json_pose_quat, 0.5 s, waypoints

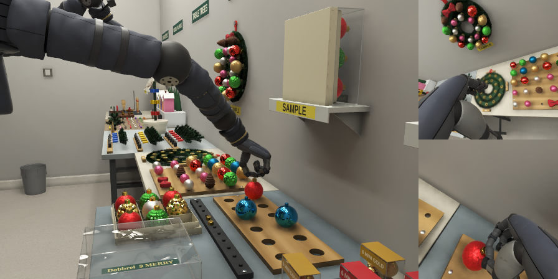R 727 -284 61, 1 0 -100, 83 -55 1, 0, tips 17 41 104, 19 51 107, 6 43 69, -10 41 62, -21 40 56. L 556 171 428, 0 0 -100, -100 0 0, 96, tips 15 12 123, 21 -106 124, 4 -106 125, -13 -107 122, -28 -104 102. Base. Camera -110 -965 377, 67 72 -18, 73 -69 0
{"right": {"position": [0.727, -0.284, 0.061], "rotation": [0.001, 0.881, 0.474, 0.004], "gripper": 0.000, "thumb": [0.017, 0.041, 0.104], "index": [0.019, 0.051, 0.107], "middle": [0.006, 0.043, 0.069], "ring": [-0.010, 0.041, 0.062], "little": [-0.021, 0.040, 0.056]}, "left": {"position": [0.556, 0.171, 0.428], "rotation": [0.000, 0.707, -0.707, 0.000], "gripper": 0.096, "thumb": [0.015, 0.012, 0.123], "index": [0.021, -0.106, 0.124], "middle": [0.004, -0.106, 0.125], "ring": [-0.013, -0.107, 0.122], "little": [-0.028, -0.104, 0.102]}, "base": [0.000, 0.000, 0.000]}

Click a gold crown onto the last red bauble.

{"right": {"position": [0.726, -0.286, 0.069], "rotation": [0.000, 0.880, 0.474, -0.001], "gripper": 0.014, "thumb": [0.017, 0.026, 0.107], "index": [0.017, 0.066, 0.108], "middle": [0.006, 0.043, 0.074], "ring": [-0.010, 0.041, 0.066], "little": [-0.022, 0.039, 0.060]}, "left": {"position": [0.558, 0.170, 0.427], "rotation": [0.005, 0.709, -0.706, 0.000]}, "base": [0.000, 0.000, 0.001]}
